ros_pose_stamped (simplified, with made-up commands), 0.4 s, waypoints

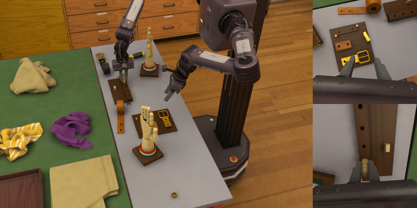R 545 -97 50, 0 0 -100, 100 1 0, 15. L 392 206 144, 41 -14 -90, -33 -95 0, 46. Camera 808 1482 1295, -20 -71 -67, -96 27 1
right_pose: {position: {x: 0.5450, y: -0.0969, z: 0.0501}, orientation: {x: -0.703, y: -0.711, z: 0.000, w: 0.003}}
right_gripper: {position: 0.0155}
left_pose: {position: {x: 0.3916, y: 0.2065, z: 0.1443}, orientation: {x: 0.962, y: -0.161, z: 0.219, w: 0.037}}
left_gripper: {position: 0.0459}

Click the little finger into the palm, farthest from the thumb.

right_pose: {position: {x: 0.5451, y: -0.0968, z: 0.0643}, orientation: {x: -0.704, y: -0.711, z: -0.001, w: 0.003}}
right_gripper: {position: 0.0000}
left_pose: {position: {x: 0.3917, y: 0.2063, z: 0.1442}, orientation: {x: 0.962, y: -0.161, z: 0.219, w: 0.037}}
